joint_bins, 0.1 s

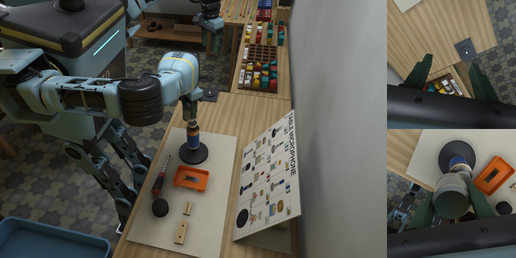R joints 109 8 -104 101 -85 76 -136, 377 25 241, 0 -1 -100, 72 -69 1, 52. L joints 128 62 -105 116 -76 92 -77, 396 307 369, 1 0 -100, -78 63 -1, 60. Torso joints 502. Base. Camera 582 -687 889, -18 68 -71, 97 24 -2

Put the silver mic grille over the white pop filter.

127 129 128 127 128 128 117 107 128 128 128 128 128 128 128 140 128 128 128 128
